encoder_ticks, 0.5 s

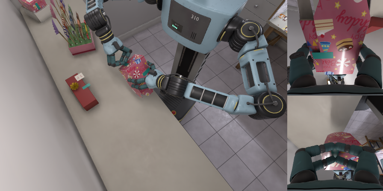R joints 78 62 -68 119 -71 76 57, 414 -120 1074, -1 54 -84, -100 3 3, 0, tips 19 -7 108, 19 6 108, -19 7 108, -19 -7 108. L joints 72 51 -80 121 -71 38 53, 395 -32 1053, 0 -87 -50, 100 0 0, 112, tips 20 61 130, 19 -67 130, -19 -66 131, -19 61 131. Torso joints 729. Base. Camera 683 261 1680, -31 -30 -90, -67 75 -2
2934,2755,1273,3398,1240,2909,2698,0,19,-7,108,19,6,108,-19,7,108,-19,-7,108,2864,2631,1134,3423,1242,2479,2653,112,20,61,130,19,-67,130,-19,-66,131,-19,61,131,729,0,0,2048

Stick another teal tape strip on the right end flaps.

2933,2763,1275,3398,1244,2911,2691,1,19,-10,108,19,9,108,-19,10,108,-19,-10,108,2864,2632,1135,3424,1243,2479,2652,96,19,37,134,18,-32,136,-20,-29,136,-20,29,134,729,0,0,2048
